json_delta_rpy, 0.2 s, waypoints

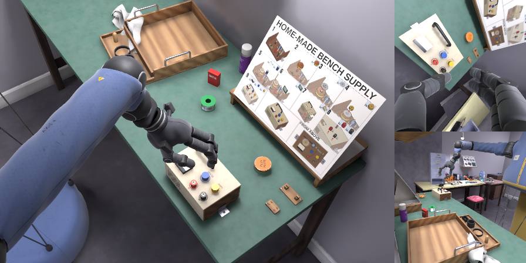R 741 -419 237, 52 -14 -84, 80 -26 54, 40, tips 0 -32 177, 15 31 178, -15 30 178. Base. Camera 608 -994 1159, 13 58 -80, 98 -22 0

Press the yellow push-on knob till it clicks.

{"arm": {"position": {"x": 0.8, "y": 0.9, "z": -1.0}, "rotation": {"roll": 0.0, "pitch": 0.2, "yaw": 0.0}, "thumb": {"thumb_x": 0.0, "thumb_y": -0.7, "thumb_z": 0.1}, "index": {"index_x": 0.0, "index_y": 0.0, "index_z": -0.1}, "middle": {"middle_x": 0.0, "middle_y": 0.6, "middle_z": -0.1}}, "base": {"forward": -0.1, "left": 0.0, "turn_left": 0.0}}
